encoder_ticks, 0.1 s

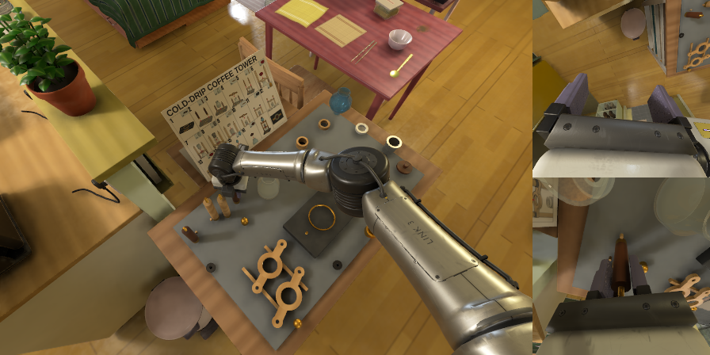R joints 65 5 -101 56 -105 66 -99, 564 -2 95, 0 0 -100, -40 -92 0, 27. L joints 22 112 -8 115 115 -94 21, 331 498 570, 0 0 -100, 0 -100 0, 94. Torso joints 750. Base. Head -15 63. Camera 221 -16 839, 43 -11 -89, -25 -97 0
2793,2100,899,2689,859,2803,916,27,2299,3319,1955,3359,3352,973,2282,94,750,0,0,2048,1882,2768

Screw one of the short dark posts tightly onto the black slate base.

2793,2100,899,2689,859,2803,916,15,2299,3319,1955,3359,3352,973,2282,94,750,0,0,2048,1884,2768
